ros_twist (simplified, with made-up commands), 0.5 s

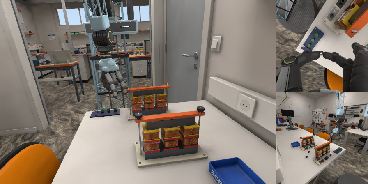R 440 31 173, 1 0 -100, 81 59 1, 7, tips 0 -18 158, 30 101 173, 0 12 160, -30 101 173. Camera 1231 133 430, -94 7 -34, 9 99 -6

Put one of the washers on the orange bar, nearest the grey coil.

twist: {linear: {x: 0.036, y: 0.176, z: 0.084}, angular: {x: 0.01, y: 0.01, z: -0.13}}
gripper: {position: 0.000}
thumb: {thumb_x: 0.000, thumb_y: 0.000, thumb_z: 0.000}
index: {index_x: 0.000, index_y: 0.000, index_z: 0.000}
middle: {middle_x: 0.000, middle_y: 0.000, middle_z: 0.000}
ring: {ring_x: 0.000, ring_y: 0.000, ring_z: 0.000}
